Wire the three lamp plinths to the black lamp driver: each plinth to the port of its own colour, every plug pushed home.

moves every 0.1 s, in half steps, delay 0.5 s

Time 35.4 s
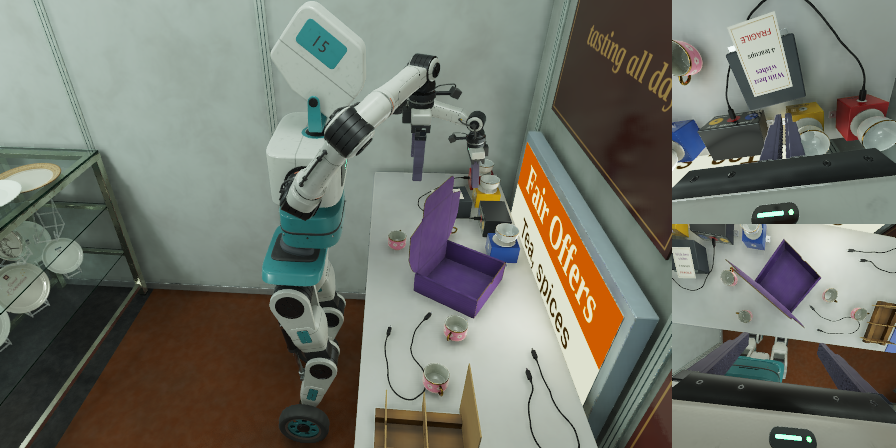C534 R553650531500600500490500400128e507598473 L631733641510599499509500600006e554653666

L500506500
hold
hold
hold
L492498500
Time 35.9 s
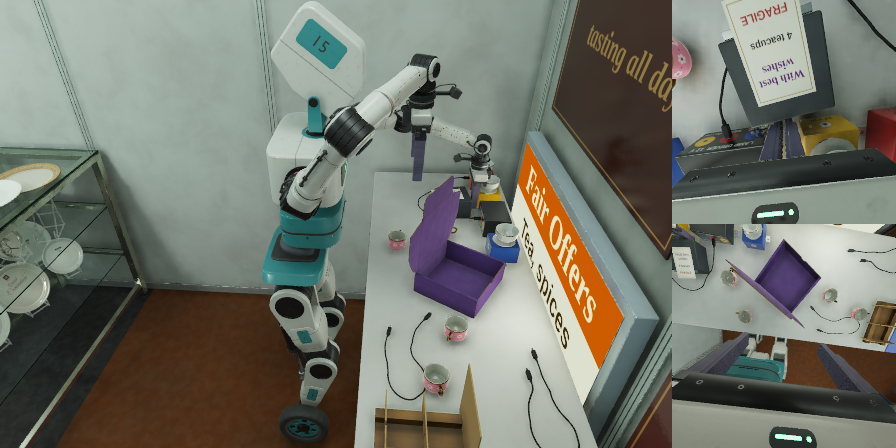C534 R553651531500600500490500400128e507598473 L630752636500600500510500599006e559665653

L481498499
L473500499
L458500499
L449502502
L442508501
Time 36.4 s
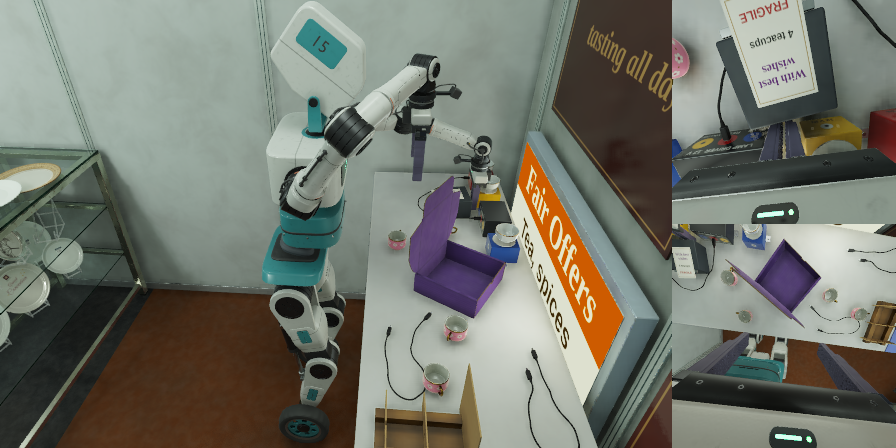C534 R553651531500600500490500400128e507598473 L630753636500600500510500600006e560666653

L451510503
L462508504
L466510503
L474508505
L491496513
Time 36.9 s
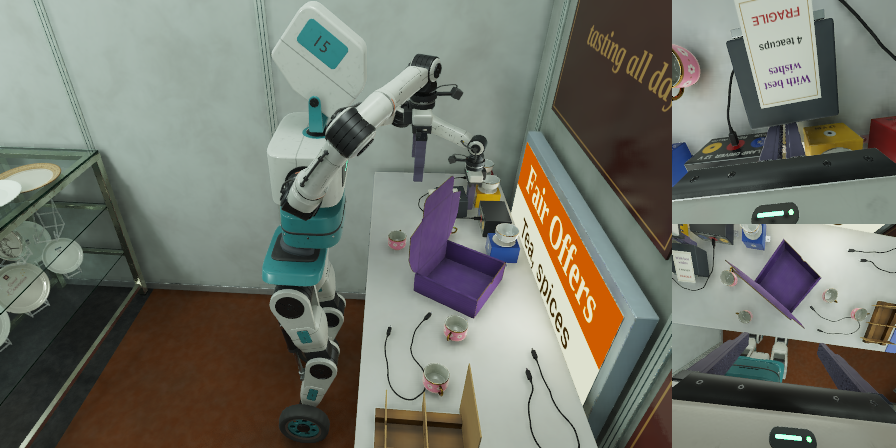C534 R553651531500600500490500400128e507598473 L624752634501600500508500600006e557662660

L512480505
L513480503
hold
hold
hold
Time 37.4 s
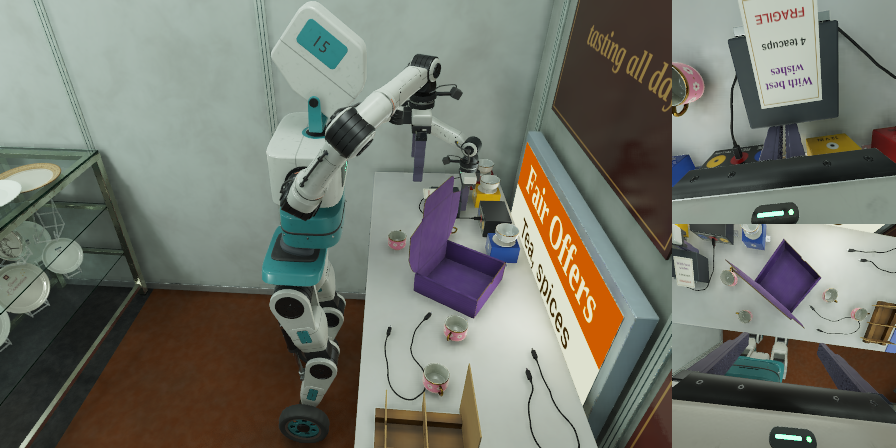C534 R553651531500600500490500400128e507598473 L619753635500600500510500600006e555661665

hold
hold
hold
L500496500
Re499500498 L500480500e500482500
L500458500500502500500
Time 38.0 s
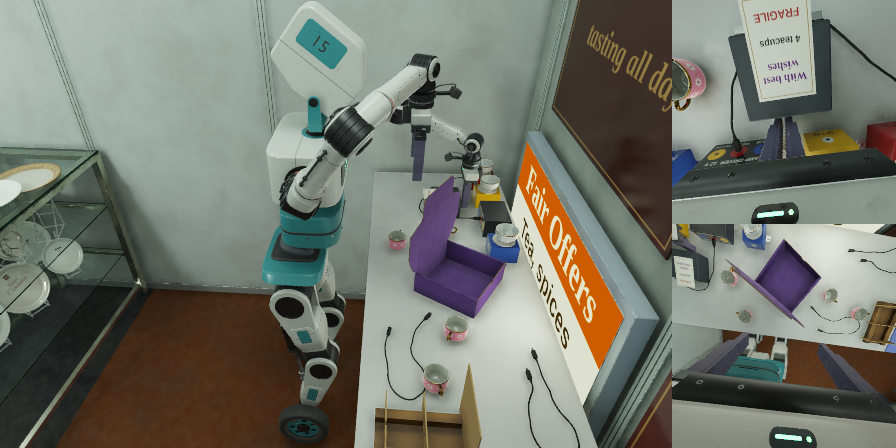C534 R553650531500600500490500400128e507598473 L621750635500600500510500600006e555660664

L499438498501514502500
L498428499502526506500
L498424499502534506500
L497424497502536506526
L497424497502536508500
L497424497502536508500
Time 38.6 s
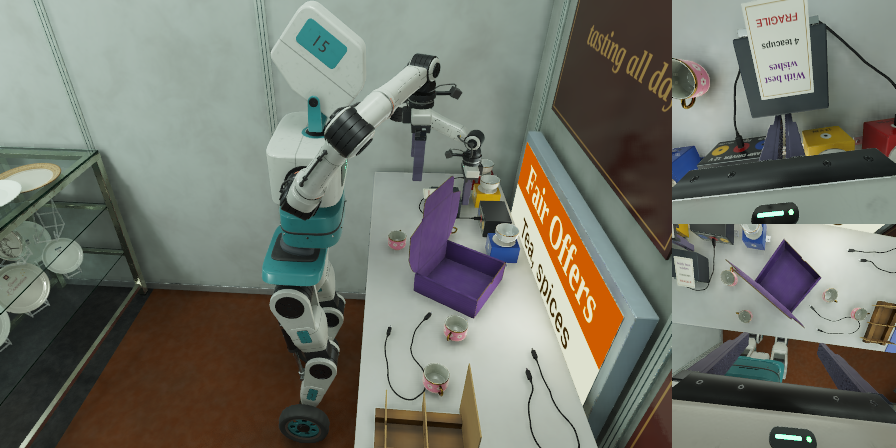C534 R553650531500600500490500400128e507598473 L621745635500600500511500599006e555657664

L497424497500536508500
L498424499500536508500
L497424497500536508500
L495424495500534508500
L492428492500534506500
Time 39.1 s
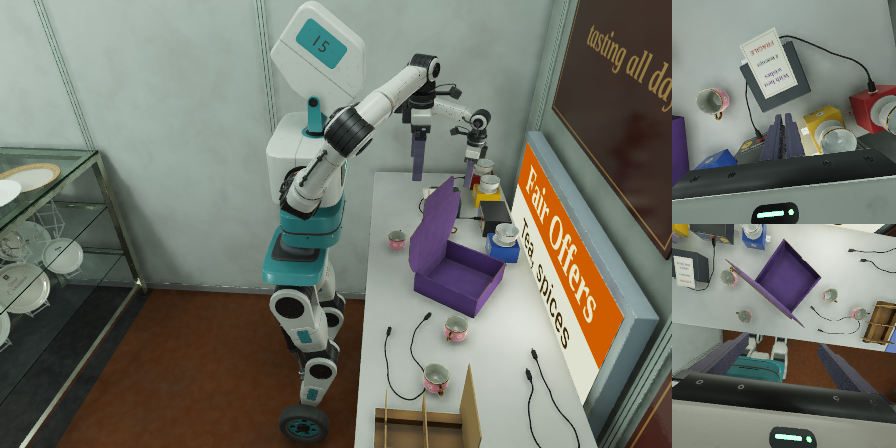C534 R553651531500600500490500400128e507598473 L620724635495600503540500592006e555649662

L488436485498534507500
L476460471498532509500
L469488461500530506500
L472500464499522504500
L481500476499514504500
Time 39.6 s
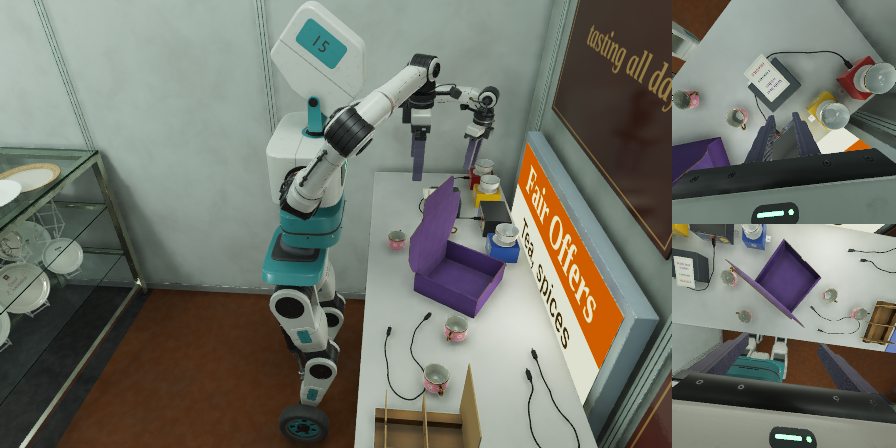C534 R553651531500600500490500400128e507598473 L620703634489599505568504573032e556641656

L491500488
hold
hold
hold
B500500498
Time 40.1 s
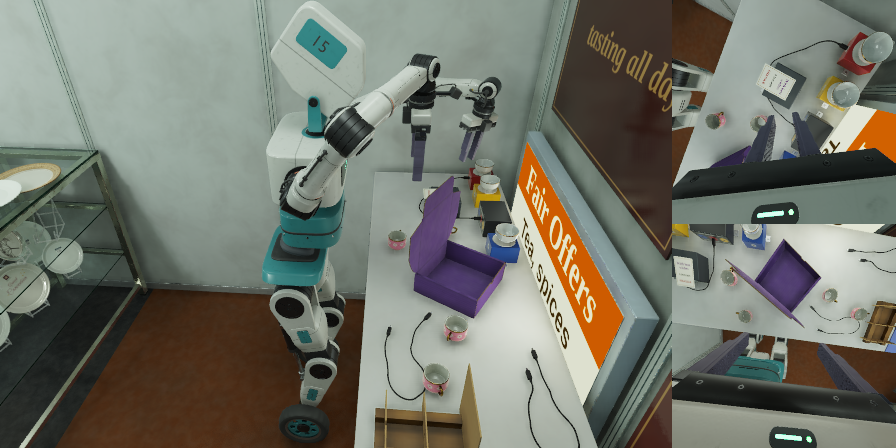C534 R553651531500600500490500400128e507598473 L613694626486599508586509550032e556637654

B500500492
B500500483
B500500473
R499500498 L499500498 B500500464
B500500456
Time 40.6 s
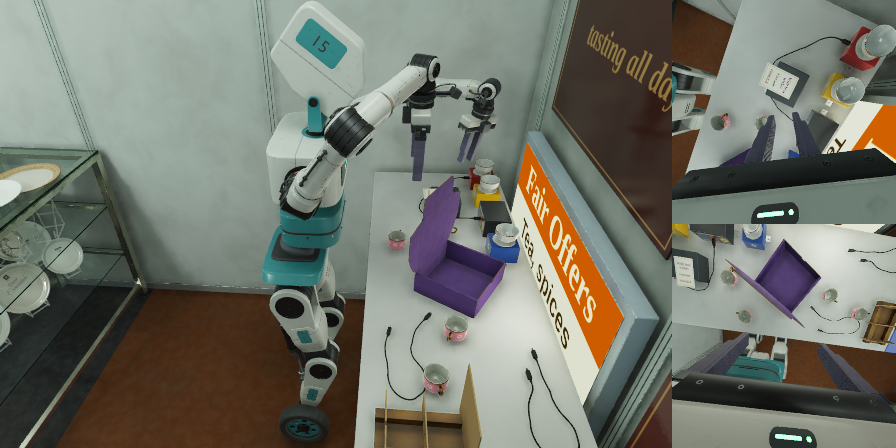C534 R553651531500600500490500400128e507598473 L612694625485599508587510548032e556637653

R499500498 L499500498 B500500448
L501500498500502500500 B500500442
B500500436
L499500498 B500500431
B500500426
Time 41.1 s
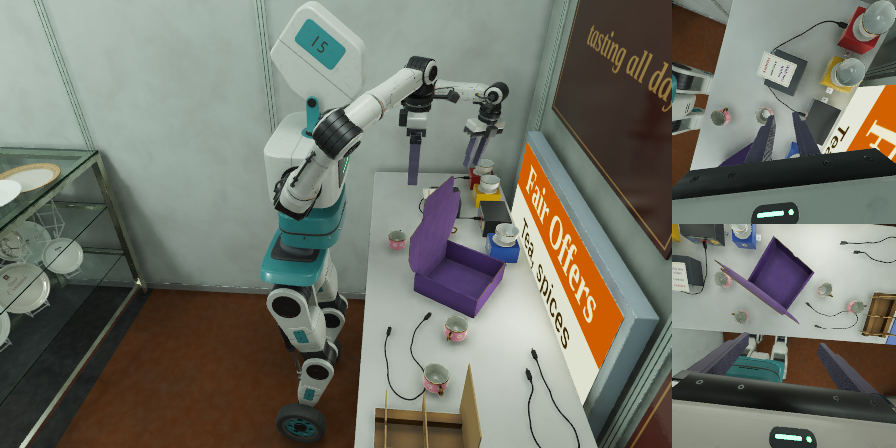C534 R550650524500600500482500402128e499598470 L616694613485599509591510541032e562637646

B500500423
R498500499 B500500421
B500500420
B500500421
B500500422
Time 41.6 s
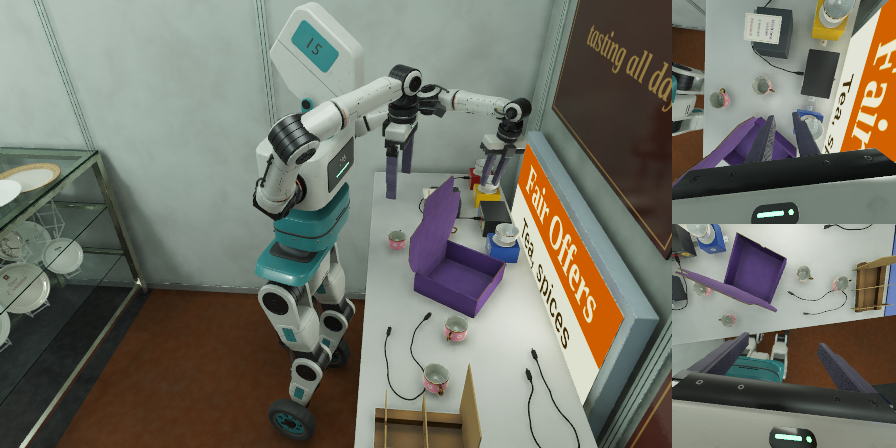C534 R537651507500600500460500408128e476598466 L622694577487598512598510518032e578637622

B500500424
B500500427
B500500431
B500500437
B500500443
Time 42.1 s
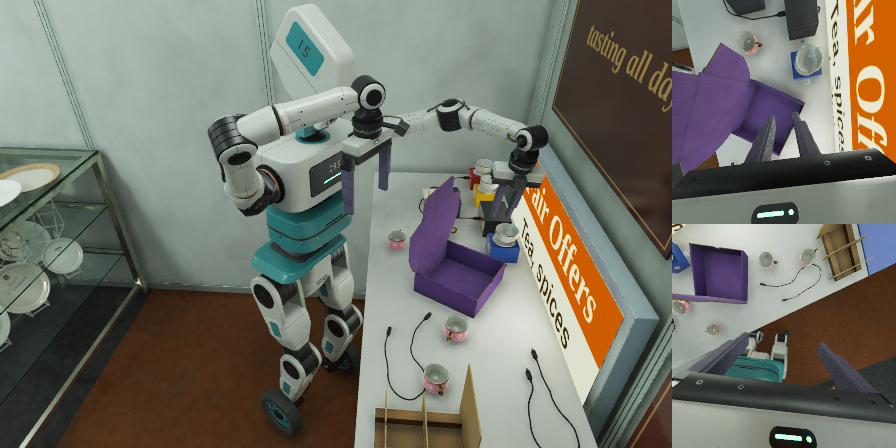C534 R515651489500600500434500425128e444598468 L617694531492598516599510488032e588637586

R502500501 B500500450
B500500457
L502500501 B500500466
B500500475
B500500484
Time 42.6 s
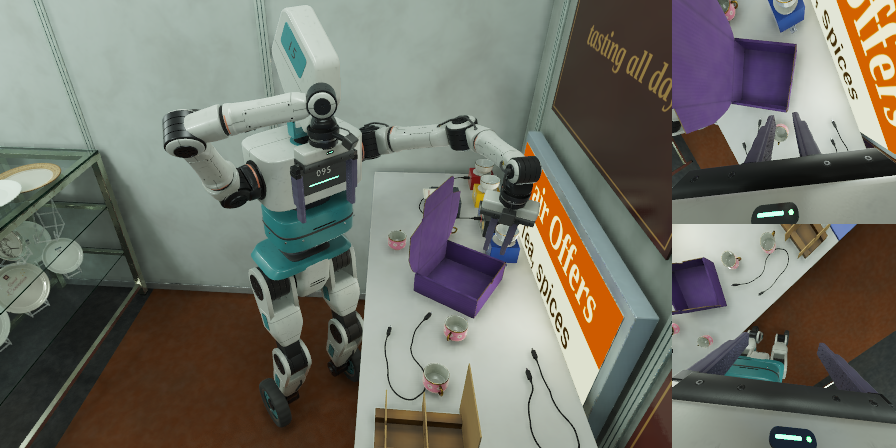C534 R491651479500600500416500445128e417598478 L601694491496598517592510462032e588637553

R502500499 L501500502 B500500492
hold
L502500501
hold
L500500500500498500500
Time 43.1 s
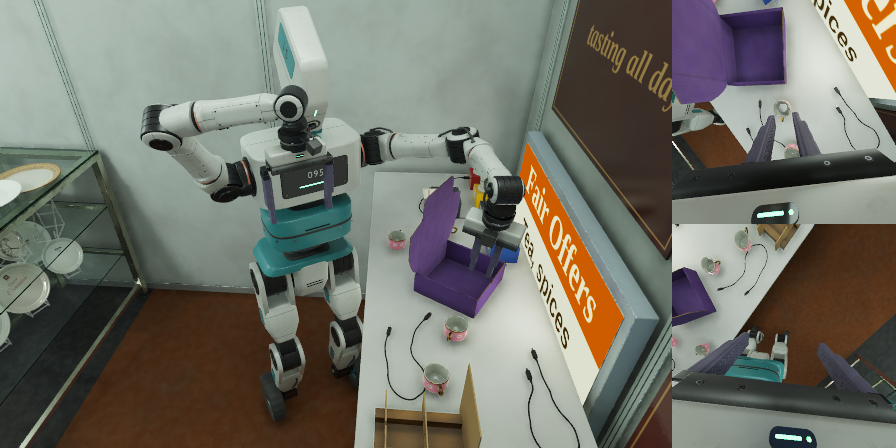C534 R477651476500600500409500459128e404598487 L588694472499598518585510448032e585637535

hold
hold
L488486508
L472470518498502501500
L453450532498504501500
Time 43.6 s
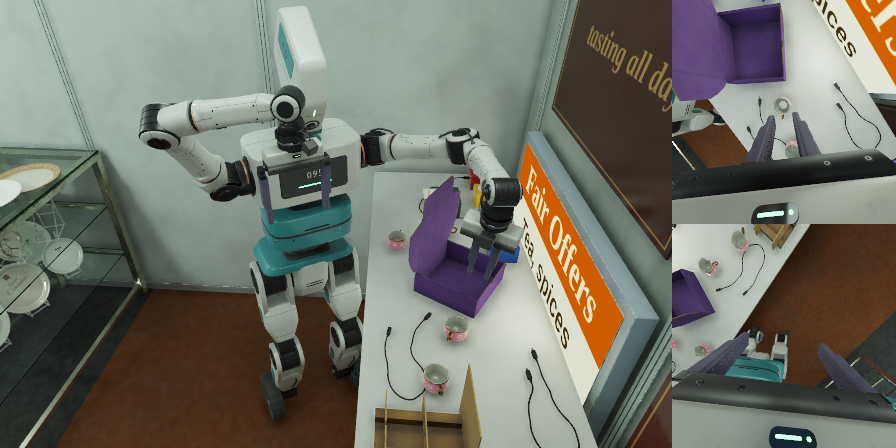C534 R476651476500600500408500460128e404598488 L587694471499598517584510447032e585637534

L438436540499504502500e504452536
L431430542499504502500e495438536
L431436544499504502500e493442535
L441472541499504502500e503468532
L454514535499504502500
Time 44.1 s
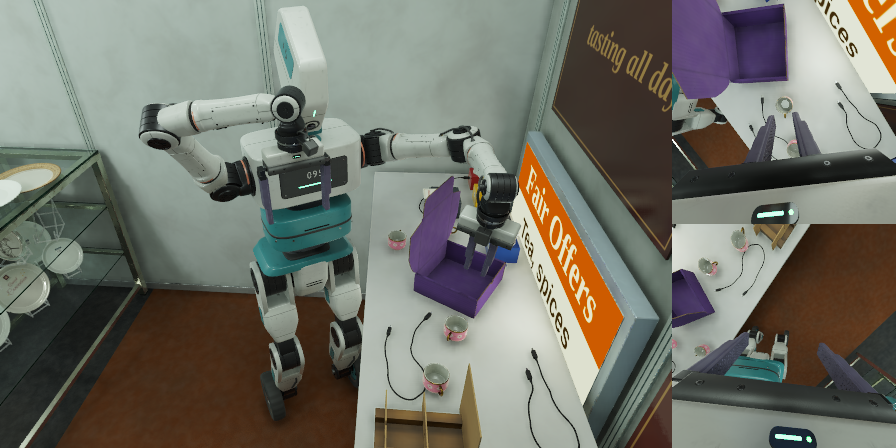C534 R476651476500600500408500460128e404598488 L584691473499599517584510447032e586635536

L472560526499504504500
L488592518499504504500
L498606515499504502500
L499608513499504502500
L499606511499504502500
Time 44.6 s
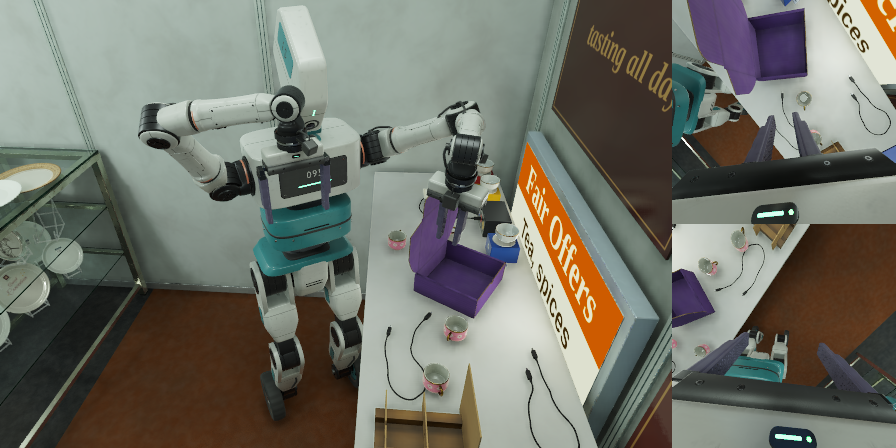C534 R476651476500600500408500460128e403598488 L566676484499599514582509443032e586622546

L499606511498506501500
L501606510496506501500
L503606510497504503500
L505606509499504502500
L502604508496504501500
